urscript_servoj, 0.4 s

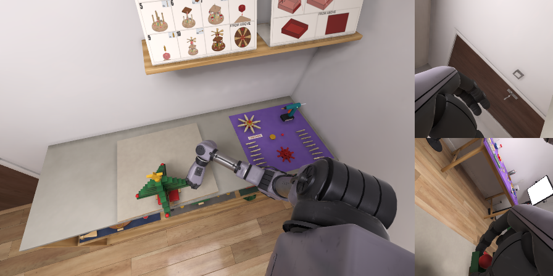R joints 1 19 88 69 -87 -127, 396 -248 90, 38 28 -88, -44 89 10, 14, tips 14 24 124, 22 62 124, 5 45 62, -12 43 56, -28 40 51. L joints -14 9 135 0 -40 0, 478 295 395, 69 8 -72, -73 12 -67, 42, tips 15 -18 124, 23 -76 125, 5 -75 125, -13 -76 122, -34 -76 109. Torso joints 695. Base. Head -60 58. Camera 194 -60 944, 27 -46 -84, -87 -50 0
servoj([0.0099, 0.3369, 1.5328, 1.2066, -1.5216, -2.2190]) # right
rq_move(217) # right
set_thumb([0.014, 0.024, 0.124]) # right
set_index([0.022, 0.062, 0.124]) # right
set_middle([0.005, 0.045, 0.062]) # right
set_ring([-0.012, 0.043, 0.056]) # right
set_little([-0.028, 0.040, 0.051]) # right
servoj([-0.2482, 0.1496, 2.3520, -0.0022, -0.7051, 0.0026]) # left
rq_move(143) # left
set_thumb([0.015, -0.018, 0.124]) # left
set_index([0.023, -0.076, 0.125]) # left
set_middle([0.005, -0.075, 0.125]) # left
set_ring([-0.013, -0.076, 0.122]) # left
set_little([-0.034, -0.076, 0.109]) # left
set_torso([0.695])
set_base([0.000, 0.000, 0.0000])
set_head([-1.0513, 1.0059])

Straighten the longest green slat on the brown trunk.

servoj([0.0093, 0.3370, 1.5342, 1.2057, -1.5204, -2.2182]) # right
rq_move(185) # right
set_thumb([0.015, 0.017, 0.124]) # right
set_index([0.023, 0.073, 0.125]) # right
set_middle([0.005, 0.044, 0.068]) # right
set_ring([-0.012, 0.041, 0.062]) # right
set_little([-0.028, 0.039, 0.055]) # right
set_index([0.023, -0.075, 0.125]) # left
set_ring([-0.014, -0.076, 0.122]) # left
